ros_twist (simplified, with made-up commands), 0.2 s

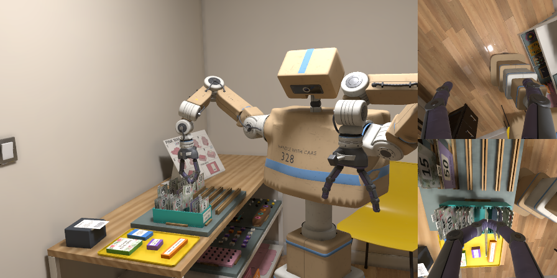R 236 -482 188, -2 6 -100, -47 88 7, 0, tips 0 -6 145, 0 5 145. L 287 291 295, 0 0 -100, 0 -100 0, 126, tips 0 75 146, 0 -74 147. Base. Camera 1202 824 659, -63 -76 -18, -77 64 -5

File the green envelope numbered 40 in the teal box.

right_twist: {linear: {x: 0.005, y: 0.001, z: -0.013}, angular: {x: -0.12, y: 0.20, z: 0.00}}
right_gripper: {position: 0.000}
right_thumb: {thumb_x: 0.000, thumb_y: 0.000, thumb_z: 0.000}
right_index: {index_x: 0.000, index_y: 0.000, index_z: 0.000}
left_twist: {linear: {x: 0.000, y: 0.000, z: 0.000}, angular: {x: 0.00, y: 0.00, z: 0.00}}
left_gripper: {position: 0.126}
left_thumb: {thumb_x: 0.000, thumb_y: 0.000, thumb_z: 0.000}
left_index: {index_x: 0.000, index_y: 0.000, index_z: 0.000}
cmd_vel: {linear: {x: 0.000, y: 0.000}, angular: {z: 0.00}}
